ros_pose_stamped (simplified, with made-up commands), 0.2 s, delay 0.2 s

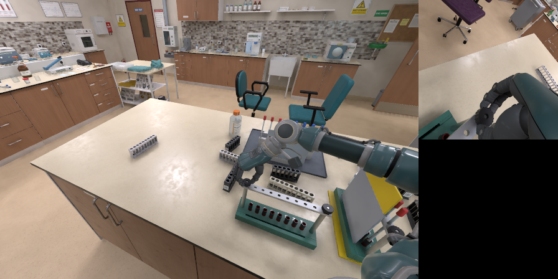R 416 -358 187, 0 -1 -100, 46 89 -1, 21, tips 14 29 124, 24 64 125, 6 64 124, -9 40 58, -21 40 52. Base. Head -29 35. Camera 129 -50 657, 71 -39 -58, -48 -88 0
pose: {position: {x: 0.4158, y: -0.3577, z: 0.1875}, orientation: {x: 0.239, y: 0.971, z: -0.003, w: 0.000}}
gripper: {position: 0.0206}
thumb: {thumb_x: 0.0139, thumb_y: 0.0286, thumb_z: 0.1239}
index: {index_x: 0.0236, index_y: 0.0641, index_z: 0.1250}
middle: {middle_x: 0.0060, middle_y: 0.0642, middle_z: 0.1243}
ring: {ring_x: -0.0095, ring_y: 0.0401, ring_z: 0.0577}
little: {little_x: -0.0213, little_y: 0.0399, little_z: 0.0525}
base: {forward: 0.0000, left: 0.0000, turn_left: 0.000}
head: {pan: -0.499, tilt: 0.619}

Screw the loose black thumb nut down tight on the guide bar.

pose: {position: {x: 0.4161, y: -0.3576, z: 0.1881}, orientation: {x: 0.548, y: 0.837, z: -0.002, w: 0.002}}
gripper: {position: 0.0057}
thumb: {thumb_x: 0.0163, thumb_y: 0.0404, thumb_z: 0.1209}
index: {index_x: 0.0226, index_y: 0.0590, index_z: 0.1237}
middle: {middle_x: 0.0060, middle_y: 0.0606, middle_z: 0.1232}
ring: {ring_x: -0.0100, ring_y: 0.0410, ring_z: 0.0567}
little: {little_x: -0.0211, little_y: 0.0404, little_z: 0.0518}
head: {pan: -0.497, tilt: 0.617}
